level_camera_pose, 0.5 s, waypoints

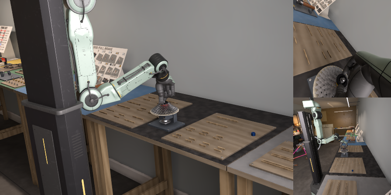R 41 578 1772, 0 100 0, 29 0 96, 20, tips 22 29 129, 23 84 130, 8 53 89, -13 49 80. Base. Camera 691, -2 29 96, 100 8 0
R510645693500600500529500596020t500500500i500500500m500500500r500500500 B500500500

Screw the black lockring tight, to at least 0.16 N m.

R510645693500600500454500589022t499499500 B500500499
